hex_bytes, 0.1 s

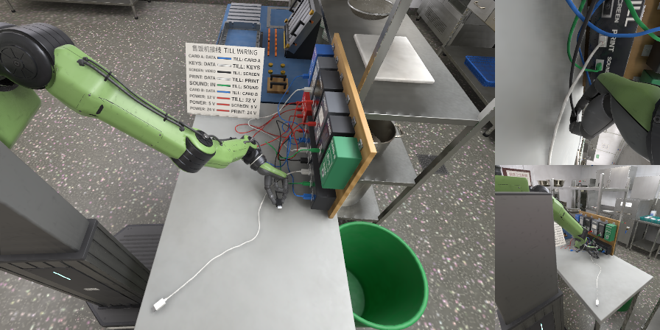R 128 783 443, 10 55 -83, 99 -3 10, 6, tips 13 32 124, 17 61 126, 6 44 69, -10 40 61. Base. Camera 1628, 2 79 61, 100 -2 0

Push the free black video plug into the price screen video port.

7AC8047C77F27BC80FFFF8057E980C7FE8148088008007F3800800800800800800
